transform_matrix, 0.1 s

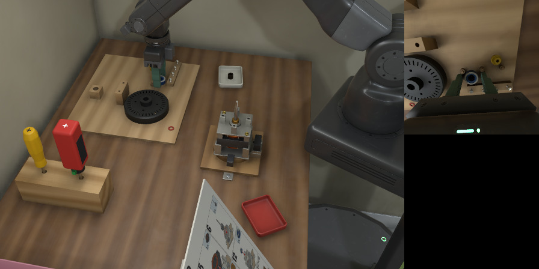R 630 115 826, 0 0 -100, 42 -91 0, 44. Camera -86 896 1633, 42 -58 -70, -81 -59 1
matrix: 0.907 0.422 -0.001 0.630 0.422 -0.907 -0.001 0.115 -0.001 0.000 -1.000 0.826; gripper: 0.044

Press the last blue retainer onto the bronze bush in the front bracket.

matrix: 0.907 0.422 -0.002 0.630 0.422 -0.907 -0.001 0.115 -0.003 0.000 -1.000 0.825; gripper: 0.022
